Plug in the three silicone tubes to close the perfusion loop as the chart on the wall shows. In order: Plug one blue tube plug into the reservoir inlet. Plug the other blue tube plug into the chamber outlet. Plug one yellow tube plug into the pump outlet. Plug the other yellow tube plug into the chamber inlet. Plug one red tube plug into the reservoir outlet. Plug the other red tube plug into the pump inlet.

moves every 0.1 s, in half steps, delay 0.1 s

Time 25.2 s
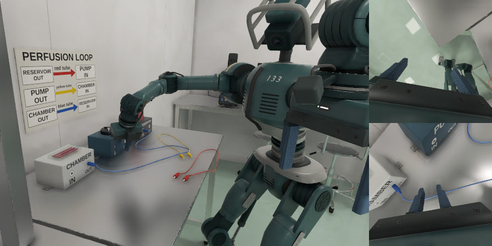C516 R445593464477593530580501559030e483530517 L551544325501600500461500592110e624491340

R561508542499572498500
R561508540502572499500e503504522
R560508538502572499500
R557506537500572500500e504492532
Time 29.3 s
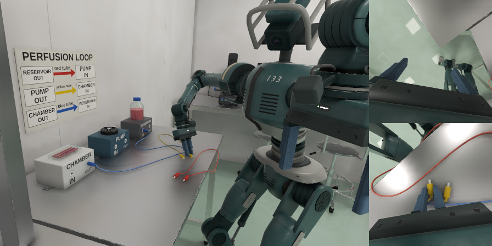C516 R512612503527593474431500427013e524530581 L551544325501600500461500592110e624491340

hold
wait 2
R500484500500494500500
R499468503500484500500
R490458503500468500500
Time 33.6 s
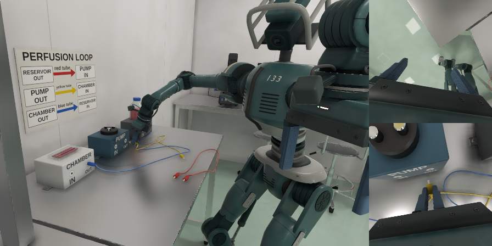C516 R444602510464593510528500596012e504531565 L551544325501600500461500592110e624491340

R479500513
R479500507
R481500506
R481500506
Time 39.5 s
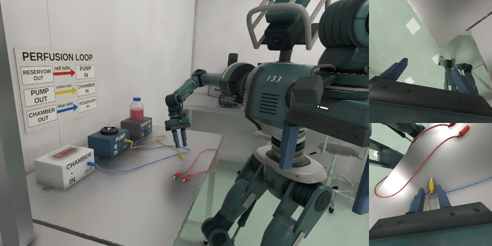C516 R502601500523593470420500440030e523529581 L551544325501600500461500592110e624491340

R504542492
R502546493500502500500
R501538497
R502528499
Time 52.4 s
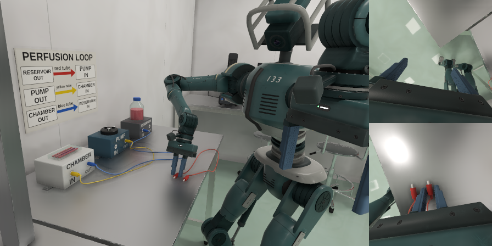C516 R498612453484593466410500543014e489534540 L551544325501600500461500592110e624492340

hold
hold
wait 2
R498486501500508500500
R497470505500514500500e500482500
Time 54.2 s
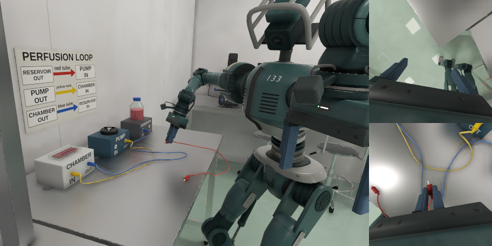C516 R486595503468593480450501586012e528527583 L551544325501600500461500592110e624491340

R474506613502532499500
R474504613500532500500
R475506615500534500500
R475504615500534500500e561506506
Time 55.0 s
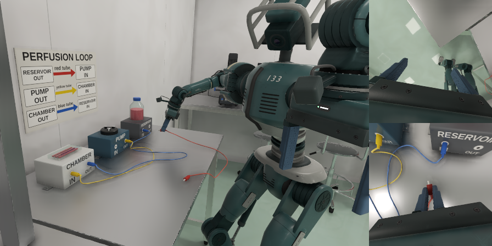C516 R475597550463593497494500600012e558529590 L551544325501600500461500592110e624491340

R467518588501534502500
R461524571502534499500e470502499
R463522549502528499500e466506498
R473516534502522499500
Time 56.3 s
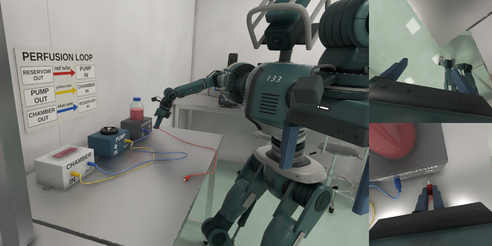C516 R463602576465593510528500596012e552529590 L551544325501600500461500592110e624491340

R479500507
R481500506
R480500504
R481500506
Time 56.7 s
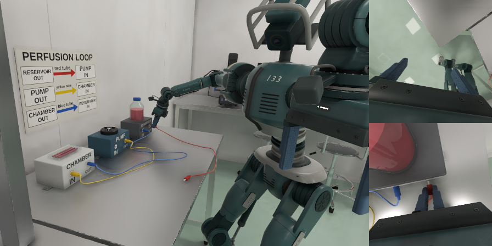C516 R458602578466594510528500596012e547529589 L551544325501600500461500592110e624491340

R479500507
R475500508
hold
hold
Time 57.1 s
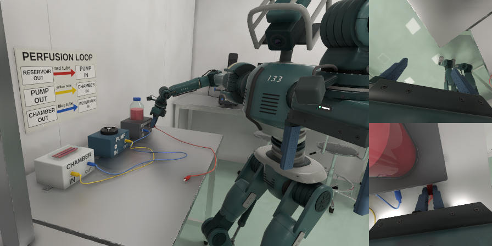C516 R456602579467594509528500596012e545529589 L551544325501600500461500592110e624491340

R494500502
R502500499
hold
R502500499
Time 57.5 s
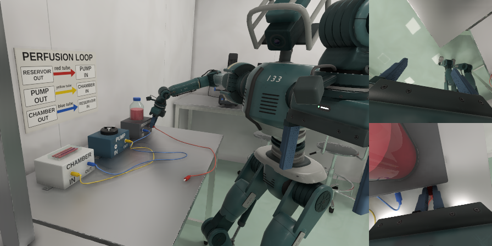C516 R456602579467594510528500596012e545529589 L551544325501600500461500592110e624491340

hold
hold
R502500499500500500518
hold
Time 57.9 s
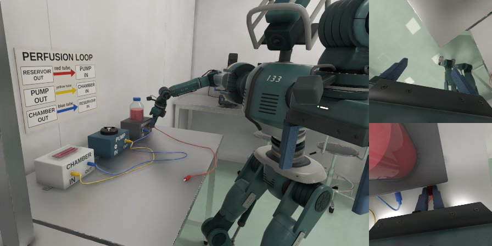C516 R456602579466593510528500596012e546529589 L551544325501600500461500592110e624491340

hold
hold
hold
hold
R504492499500496500500
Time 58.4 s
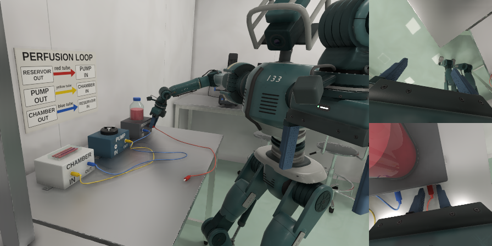C516 R456602579466593510528500596030e546529589 L551544325501600500461500592110e624491340

R509478495500492500500
R517466482500484500500e533510504
R526460463500474500500
R532466440500466500500
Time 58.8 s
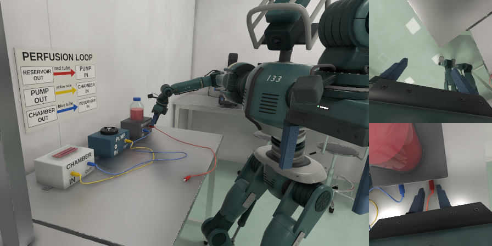C516 R459597576465593507519500598030e549529589 L551544325501600500461500592110e624491340

R533478425500462500500
R532488413500462500500
R529494403498464501500e502502499
R524498394498468501500e489506499
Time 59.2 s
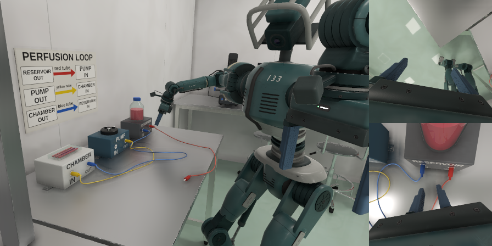C516 R466593560464593498493499600030e555529590 L551544325501600500461500592110e624491340

R519504387498472501500
R516508384500474500500
R516510384500476500500
R514508385500476500500
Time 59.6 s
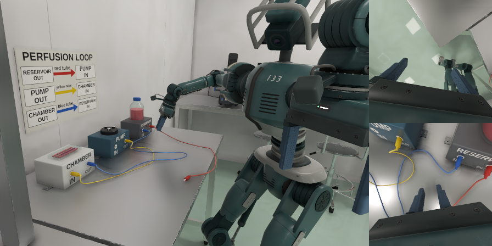C516 R470594537465593491473500596030e549529589 L551544325501600500461500592110e624491340

R516508384498474501500
R516508384498474501500
R517506386500474500500
R516506384500474500500
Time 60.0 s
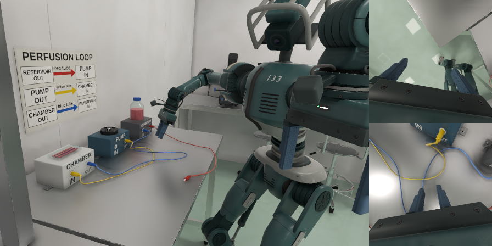C516 R474595510467593484454499589030e528527583 L551544325501600500461500592110e624491340

R516508384500476500500
R518508388498476501500e405494437
R524508390498474501500e409490430
R539506396498474501500
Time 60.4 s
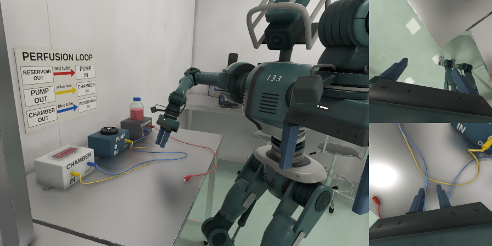C516 R478597489470593478441500581030e513527574 L551544325501600500461500592110e624491340

R559508406500476500500
R574508414500476500500
R581508416500476500500
R581508418498476501500
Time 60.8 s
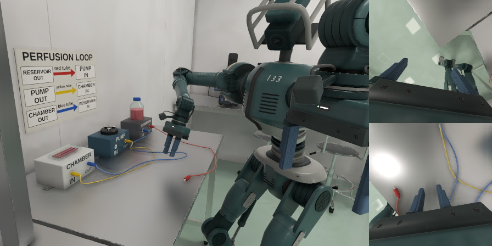C516 R491599470474593474428499569030e498527559 L551544325501600500461500592110e624491340

R581508418498476501500e449512403
R574506427499478498500
R556504443500484500500
R537504463500490500500
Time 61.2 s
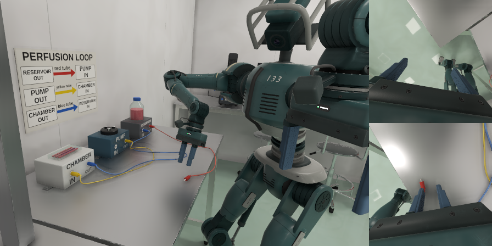C516 R507600454479593470418500557030e488529539 L551544325501600500461500592110e624491340

hold
R503500497
hold
hold
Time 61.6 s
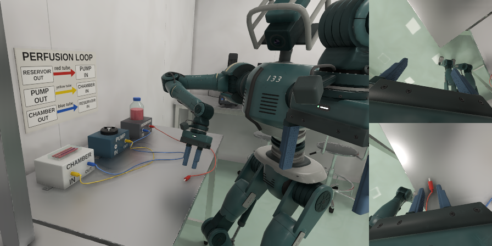C516 R510600451479593469416499554030e486531532 L551544325501600500461500592110e624491340

R496518495
R493536492
R493546492
R496542495
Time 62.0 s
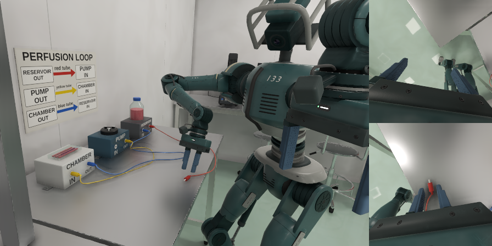C516 R509605449479593469416500554030e486533531 L551544325501600500461500592110e624491340

R499534498498500501500
R500524500
hold
R500504500
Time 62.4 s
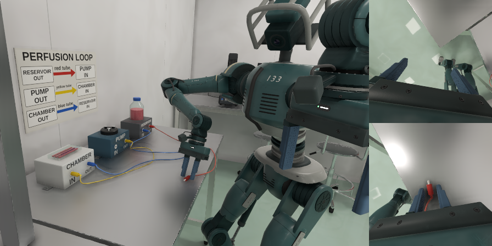C516 R509612449479592468416500554030e486538530 L551544325501600500461500592110e624491340

hold
R500500500500500500470
hold
hold
hold
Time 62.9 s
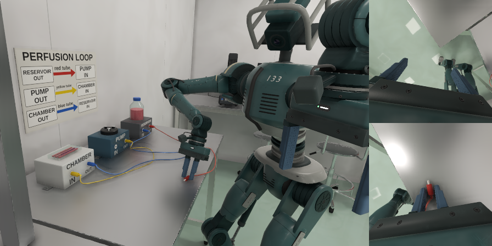C516 R509612449479592468416500554018e486538530 L551544325501600500461500592110e624491340

hold
hold
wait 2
R498484501500506500500
R494468502500514500500
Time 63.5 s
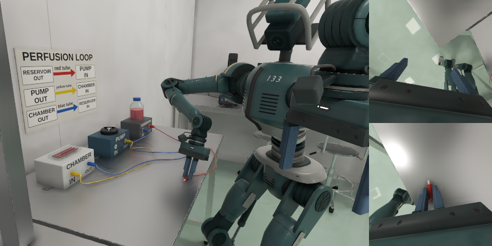C516 R509611449479592468417500555012e486538530 L551544325501600500461500592110e624491340

R476454512500526500500
R457448524500534500500
R433450535500538500500
R419458544500538500500
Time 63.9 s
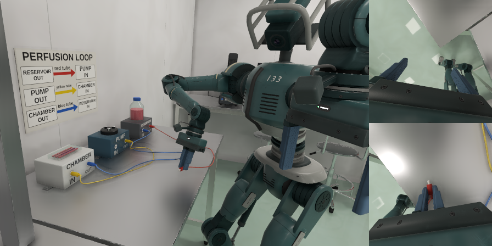C516 R501601453473592474431500572012e487532536 L551544325501600500461500592110e624491340

R412466548500540500500
R410474549500540500500
R413486550500540500500
R413498550501540502500
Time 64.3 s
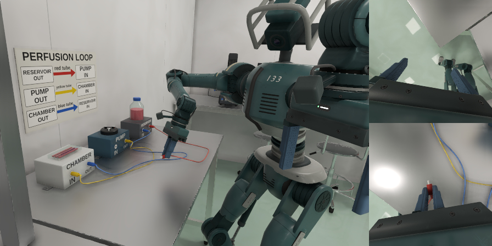C516 R482595463467593482454501589012e491528547 L551544325501600500461500592110e624491340

R413504550503540501500e510492518
R413506550502540499500
R414506548500540500500
R415506549499542503500
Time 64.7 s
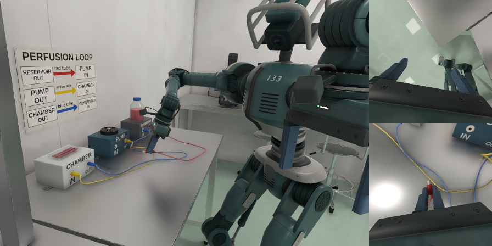C516 R464596474463593493481500598012e493527550 L551544325501600500461500592110e624491340

R417506549501540502500
R419508548500540500500
R424516545500540500500
R435524541501538502500
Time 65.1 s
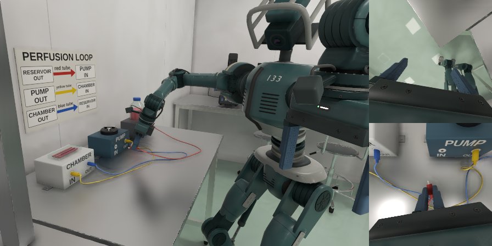C516 R449598482463593502507500600012e493528551 L551544325501600500461500592110e624491340

R451522532501532502500
R465518521501524502500
R480510510
R493504504500504500500
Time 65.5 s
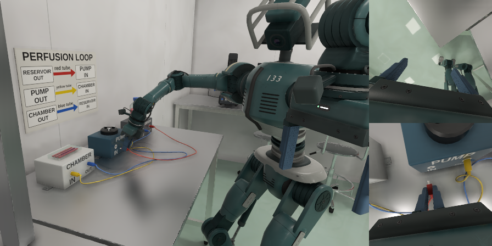C516 R439602488464593511528500596012e491530547 L551544325501600500461500592110e624491340

hold
hold
R496500514
R489500524
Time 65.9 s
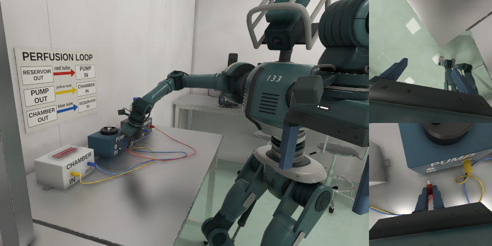C516 R439602489464593511528500596012e492530548 L551544325501600500461500592110e624491340

R482500522
R481500512
R481500506
R481500506
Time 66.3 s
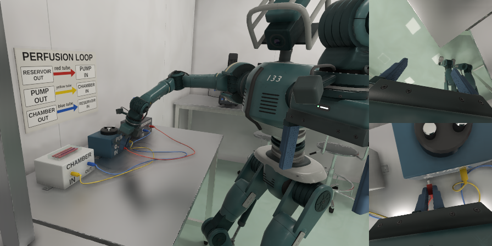C516 R435602492464593511528500596012e492530549 L551544325501600500461500592110e624491340

R481500506
R481500506
R477500507
R475500508
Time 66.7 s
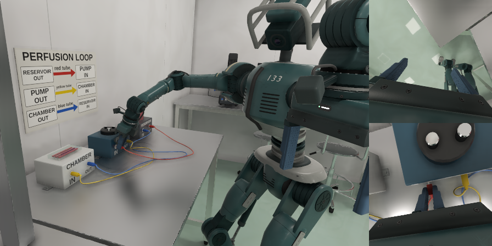C516 R432602493465593510528500596012e492530548 L551544325501600500461500592110e624491340

R477500507
hold
R492500502
R500500500
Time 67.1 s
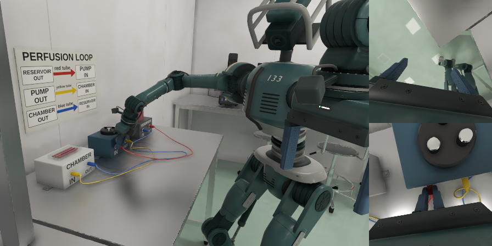C516 R431602493466593510528500596012e492531548 L551544325501600500461500592110e624491340

R502500499
hold
hold
R502500499500500500518
